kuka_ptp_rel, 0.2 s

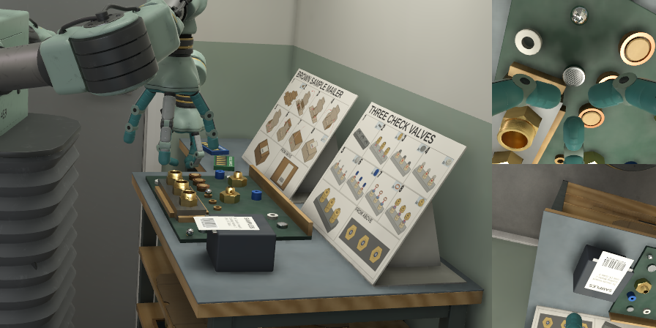R joints 104 35 -80 117 -115 125 131, 403 -135 256, 0 0 -100, 0 100 0, 142, tips 0 -82 147, 71 41 147, -71 41 147. L joints 62 79 -68 106 -129 104 63, 396 478 58, 0 0 -100, 36 93 0, 25, tips 0 21 132, 18 -10 132, -18 -10 132. Torso joints 329. Base. Camera 502 -1451 572, 2 97 -25, 100 0 7

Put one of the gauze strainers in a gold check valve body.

L: PTP_REL {A1 -2.46, A2 -0.58, A3 -0.40, A4 -0.80, A5 0.18, A6 -3.47, A7 1.47}
L: GRIP(20.9)
L: SET_index({index_x -1.2, index_y 0.7, index_z -0.2})
L: SET_middle({middle_x 1.2, middle_y 1.2, middle_z -0.2})
